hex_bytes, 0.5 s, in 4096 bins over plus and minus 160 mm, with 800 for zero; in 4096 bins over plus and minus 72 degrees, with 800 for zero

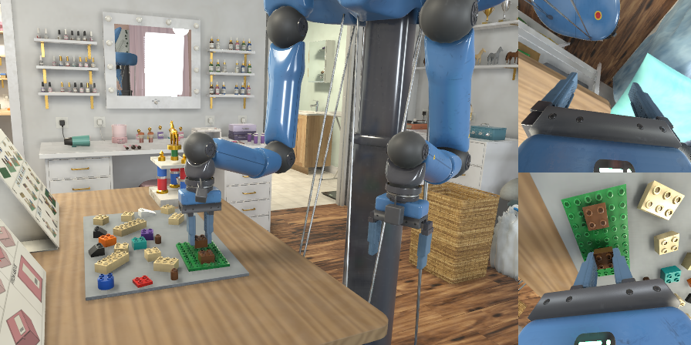R -135 376 996, 0 100 0, -94 0 -35, 30. L 298 346 847, 0 100 0, 77 0 -64, 94. Base. Camera 424, 1 20 98, 100 -3 0

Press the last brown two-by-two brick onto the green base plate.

80F80484E800800800FC9800800800800800800000800800800
